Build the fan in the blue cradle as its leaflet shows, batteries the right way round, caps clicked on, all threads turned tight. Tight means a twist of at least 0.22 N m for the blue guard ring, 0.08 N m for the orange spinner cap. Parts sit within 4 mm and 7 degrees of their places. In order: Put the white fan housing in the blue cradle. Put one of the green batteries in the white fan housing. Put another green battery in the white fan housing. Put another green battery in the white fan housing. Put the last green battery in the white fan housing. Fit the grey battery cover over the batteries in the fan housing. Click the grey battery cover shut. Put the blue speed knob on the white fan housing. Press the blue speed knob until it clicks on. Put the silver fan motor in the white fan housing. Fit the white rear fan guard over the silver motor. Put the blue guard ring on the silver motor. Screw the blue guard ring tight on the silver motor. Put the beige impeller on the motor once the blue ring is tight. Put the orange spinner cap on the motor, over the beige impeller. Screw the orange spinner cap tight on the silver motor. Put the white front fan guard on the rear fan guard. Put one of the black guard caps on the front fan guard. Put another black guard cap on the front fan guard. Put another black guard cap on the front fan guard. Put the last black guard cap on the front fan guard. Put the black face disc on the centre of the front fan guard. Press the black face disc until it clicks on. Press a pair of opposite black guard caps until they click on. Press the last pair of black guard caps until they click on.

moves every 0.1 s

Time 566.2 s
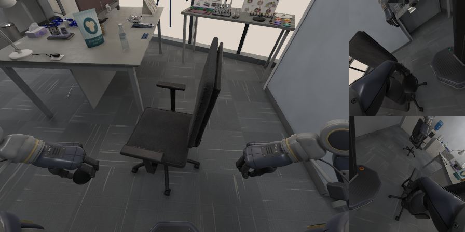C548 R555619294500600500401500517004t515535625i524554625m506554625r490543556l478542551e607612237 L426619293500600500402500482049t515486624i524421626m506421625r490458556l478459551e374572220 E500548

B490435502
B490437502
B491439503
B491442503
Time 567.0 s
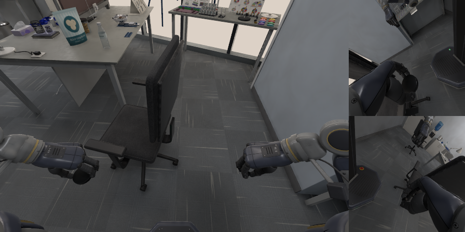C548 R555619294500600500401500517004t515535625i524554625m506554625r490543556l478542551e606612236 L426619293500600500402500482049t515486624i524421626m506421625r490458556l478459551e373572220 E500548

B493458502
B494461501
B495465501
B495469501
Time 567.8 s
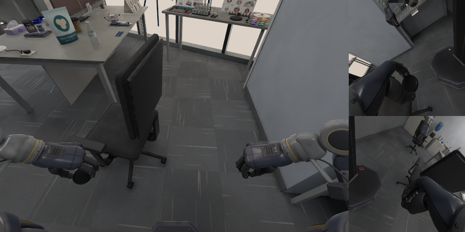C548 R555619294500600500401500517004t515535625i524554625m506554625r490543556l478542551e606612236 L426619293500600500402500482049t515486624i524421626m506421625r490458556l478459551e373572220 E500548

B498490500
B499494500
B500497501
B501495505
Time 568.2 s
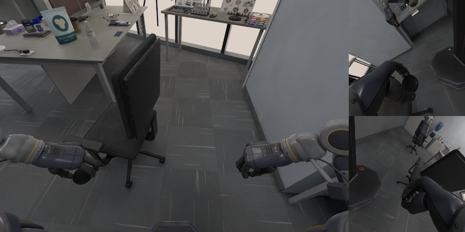C548 R555619294500600500401500517004t515535625i524554625m506554625r490543556l478542551e607612237 L426619293500600500402500482049t515486624i524421626m506421625r490458556l478459551e373572220 E500548

B503489513
B504482521
Rt500507498 B505475529
B507468536
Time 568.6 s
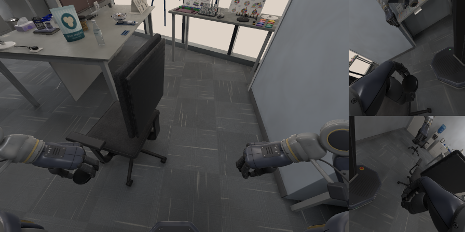C548 R555619294500600500401500517004t515535625i524554625m506554625r490543556l478542551e608612236 L426620293500600500402500482049t515486624i524421626m506421625r490458556l478459551e374572220 E500548

B509461544
B510456551
B512451557
B513447562
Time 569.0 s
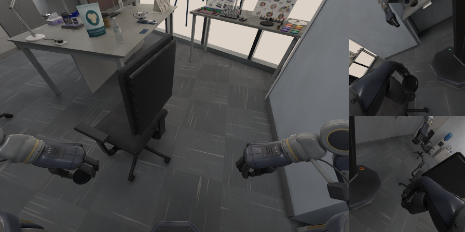C548 R555619294500600500401500517004t515535625i524554625m506554625r490543556l478542551e607612237 L426619293500600500402500482049t515486624i524421626m506421625r490458556l478459551e374572220 E500548

B514442567
B515439571
B517436574
B518433577
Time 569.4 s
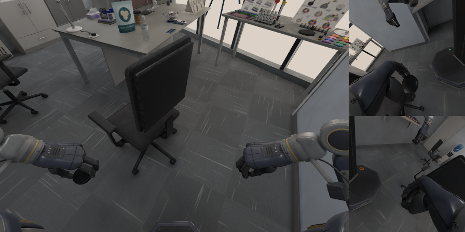C548 R555619294500600500401500517004t515535625i524554625m506554625r490543556l478542551e610612241 L426619293500600500402500482049t515486624i524421626m506421625r490458556l478459551e378572218 E500548

B518431580
B518431581
B518431581
B518431580
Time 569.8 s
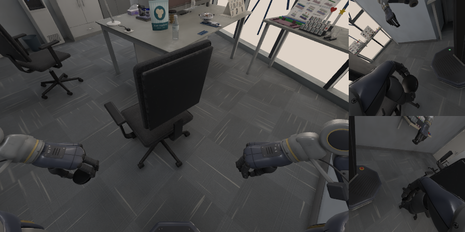C548 R555619294500600500401500517004t515535625i524554625m506554625r490543556l478542551e610612241 L426619293500600500402500482049t515486624i524421626m506421625r490458556l478459551e377572217 E500548

B518433578
B517435576
B516437574
B515440570
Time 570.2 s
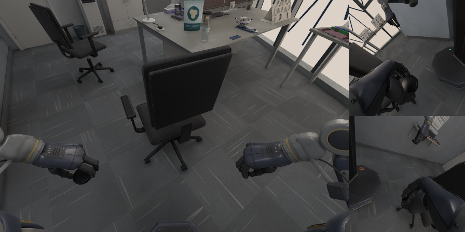C548 R555619294500600500401500517004t515535625i524554625m506554625r490543556l478542551e607612237 L426619293500600500402500482049t515486624i524421626m506421625r490458556l478459551e373572220 E500548

Li498508498m501506499r500499500 B514444565
B513448560
B511453554
B510459547
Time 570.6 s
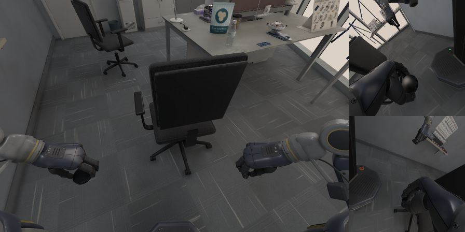C548 R555619294500600500401500517004t515535625i524554625m506554625r490543556l478542551e606612237 L426619293500600500402500482050t515486624i523421625m507421625r490457556l478459551e373572220 E500548

B508465541
Rt502507498 B506471534
B504478526
B503485517
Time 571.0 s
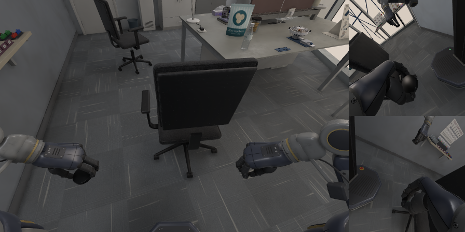C548 R555619294500600500401500517004t515535624i524554625m506554625r490543556l478542551e606612236 L426619293500600500402500482050t515486624i523421625m507421625r490457556l478459551e373572220 E500548

B502491510
hold
hold
hold
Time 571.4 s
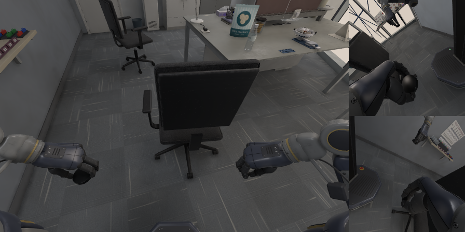C548 R555619294500600500401500517004t515536624i524554625m506554625r490543556l478542551e606612236 L426619293500600500402500482050t515486624i523421625m507421625r490457556l478459551e373572220 E500548

hold
hold
hold
B500499500
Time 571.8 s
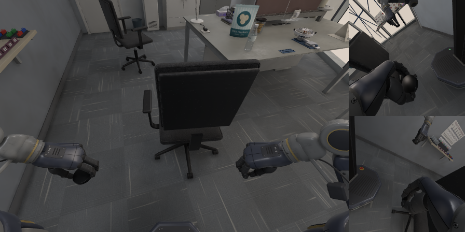C548 R555619294500600500401500517004t515536624i524554625m506554625r490543556l478542551e607612236 L426619293500600500402500482050t515486624i523421625m507421625r490457556l478459551e374572220 E500548

B501496501
B502492501
B503487502
B504482503
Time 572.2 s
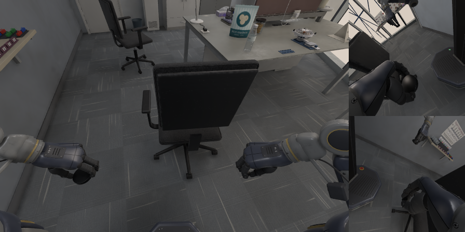C548 R555619294500600500401500517004t515536624i524554625m506554625r490543556l478542551e608612237 L426620293500600500402500482050t515486624i523421625m507421625r490457556l478459551e374572220 E500548

B505477504
B506472504
B507468504
B508464505
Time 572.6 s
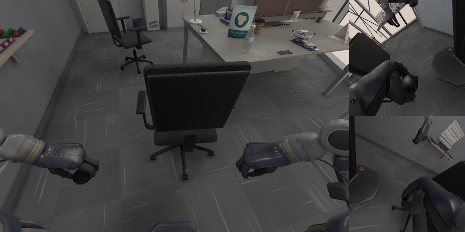C548 R555619294500600500401500517004t515536624i524554625m506554625r490543556l478542551e607612237 L426619293500600500402500482050t515486624i523421625m507421625r490457556l478459551e374572220 E500548

B508460506
Rt500507497 B509456507
Lt500485498i500508499m499507498 B510453507
B511449507
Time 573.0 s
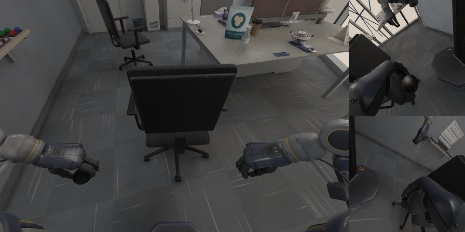C548 R555619294500600500401500517004t515536624i524554625m506554625r490543556l478542551e607612237 L426619293500600500402500482050t515486624i523421625m507421625r490457556l478459551e374572220 E500548

B512446508
B513443509
B514440509
B514437509
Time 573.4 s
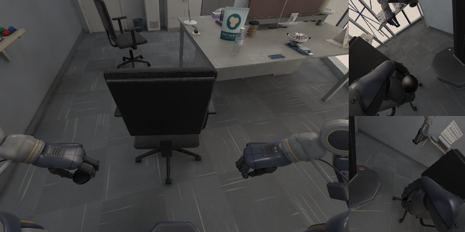C548 R555619294500600500401500517004t515536624i524554625m506555625r490543556l478542551e607612237 L426620293500600500402500482049t514486624i524421625m506421625r490457556l478459551e374572220 E500548

B514435510
B515433510
B515431510
B515429511
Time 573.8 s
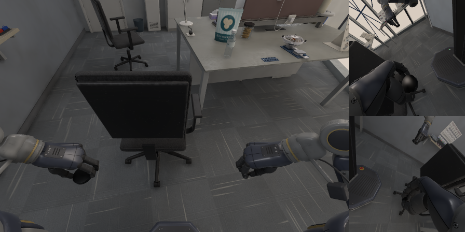C548 R555619294500600500401500517004t515536624i524554625m506555625r490543556l478542551e607612237 L426619293500600500402500482049t514486624i524421625m506421625r490457556l478459551e374572220 E500548

B516429511
B516428511
B516428510
B516427511
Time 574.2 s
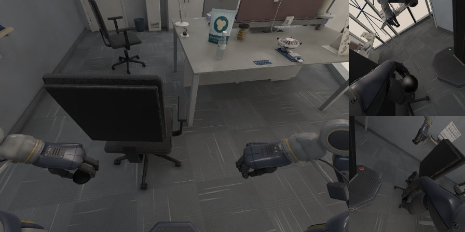C548 R555619294500600500401500517004t515536624i524554625m506555625r490543556l478542551e607612236 L426619293500600500402500482049t514486624i524421625m506421625r490457556l478459551e374572220 E500548

B516427511
B516428511
Lt502485498m500507499 B516429510
Rt501507499i498495499 B516430510
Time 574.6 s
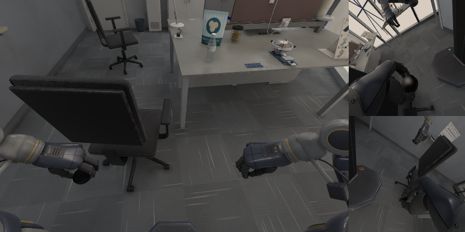C548 R555619294500600500401500517004t515536624i524554625m506555625r490543556l478542551e607612237 L426619293500600500402500482049t514486624i524421625m506421625r490457556l478459551e373572220 E500548

B515431510
B515433510
B515435510
B514437510
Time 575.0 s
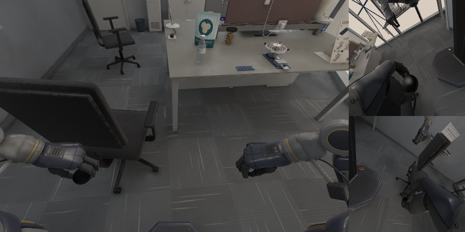C548 R555619294500600500401500517004t515535625i523554626m506554625r490543556l478542551e610612238 L426619293500600500402500482049t515486624i524421625m506421625r490457556l478459551e377572221 E500548

B513439509
B513442509
B512446508
B511449508
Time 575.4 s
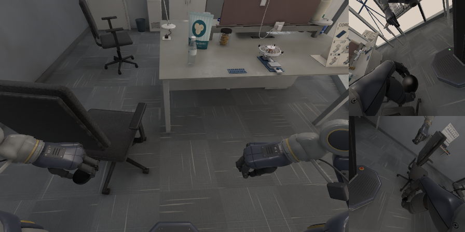C548 R555619294500600500401500517004t515535625i523554626m506554625r490543556l478542551e606612236 L426619293500600500402500482049t515486624i524421625m506421625r490457556l478459551e373572220 E500548

B510452507
B510456507
B509460506
B508464505
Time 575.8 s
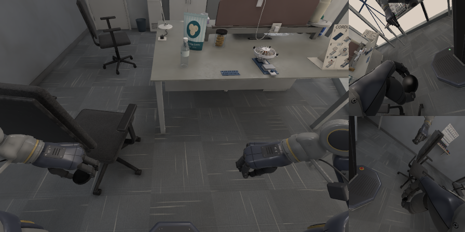C548 R555619294500600500401500517004t515535625i523554626m506554625r490543556l478542551e606612236 L426619293500600500402500482049t515486624i524421625m506421625r490457556l478459551e373572220 E500548

B507468504
B506472504
B505477504
B504482503
